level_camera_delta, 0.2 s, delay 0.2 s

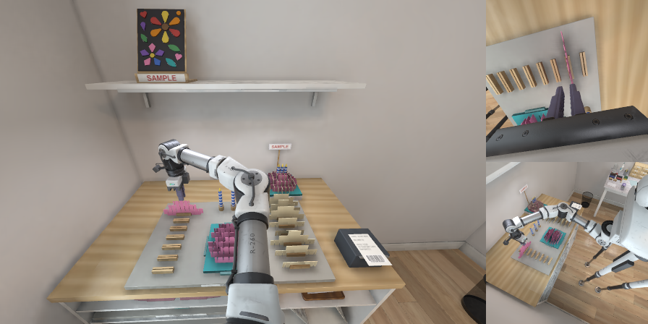R -267 477 544, 1 100 -1, -4 1 100, 12. Base. Camera 619, 0 49 87, 100 0 0

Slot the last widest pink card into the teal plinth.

R487512511501500500500 B500500500
